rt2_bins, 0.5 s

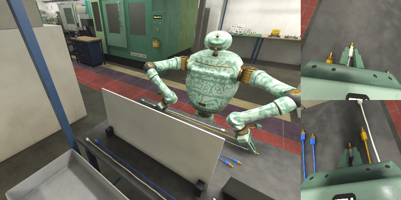R 412 -285 16, 0 -64 -76, -100 0 0, 15. L 413 395 16, -1 65 -76, 100 1 0, 15. Base. Camera 1212 276 701, -68 -52 -52, -60 80 -1

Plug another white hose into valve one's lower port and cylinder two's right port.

0 128 129 145 128 128 128 255 128 124 155 128 128 127 255 128 128 128
